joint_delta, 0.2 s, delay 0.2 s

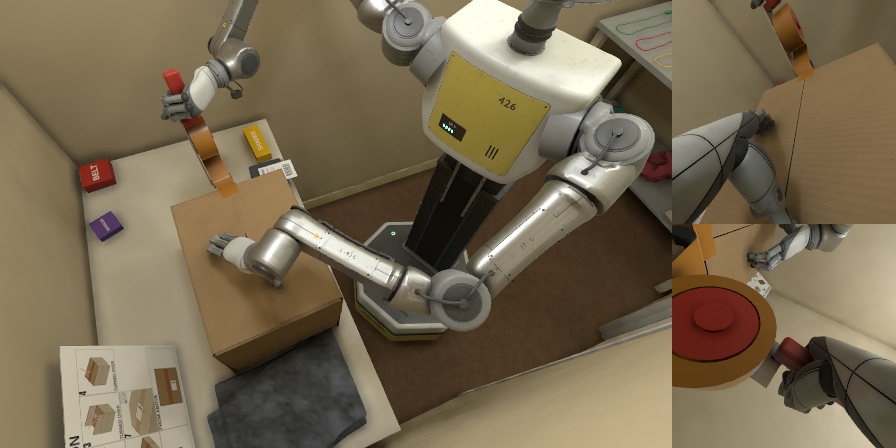R joints 64 113 -103 112 -72 -39 95, 559 -575 1232, 79 -59 -18, 61 77 16, 0, tips 23 68 113, 22 43 72, 6 41 70, -10 39 66. L joints 67 8 -61 77 65 -61 -4, 632 -211 1035, 0 0 -100, -21 98 0, 104, tips 6 40 114, 24 -142 112, 6 -143 112, -11 -143 108. Torso joints 865. Base. Camera 770 172 1886, -37 -32 -87, -69 73 2

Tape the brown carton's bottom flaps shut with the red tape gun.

R504491510522542511442501t505522480i499506484m499509497r499505485 L494500500496500507496500t500495504i501500500m500503502r500500500 B500500500
